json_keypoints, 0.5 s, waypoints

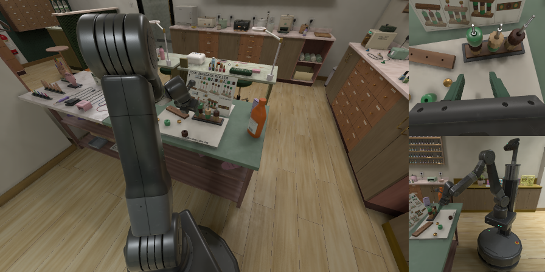R 531 -354 111, 29 -41 -86, -82 -57 0, 49. Base. Head -32 43. Camera -98 -44 594, 62 -38 -68, -52 -85 0
{"arm": {"points": [496.6, -305.0, 214.8, 559.5, -334.6, 111.1, 503.0, -374.3, 111.1]}, "base": [0.0, 0.0, 0.000], "head": [-0.550, 0.750]}

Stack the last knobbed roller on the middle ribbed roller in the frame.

{"arm": {"points": [457.0, -231.0, 177.4, 518.1, -263.8, 73.5, 459.5, -300.3, 73.5]}, "base": [0.1, -0.1, 0.000], "head": [-0.548, 0.751]}
